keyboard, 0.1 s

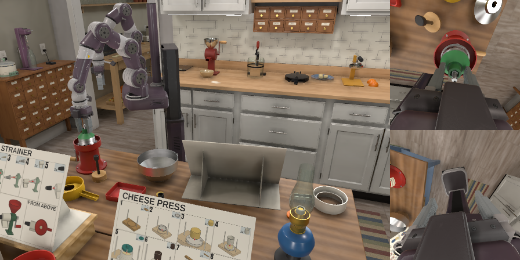R -573 483 1784, 0 100 0, -17 0 99, 94. L -554 594 1370, 1 100 1, -94 0 34, 47. Base. Camera 1588, -1 40 91, 100 1 0

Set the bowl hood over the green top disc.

L> r8
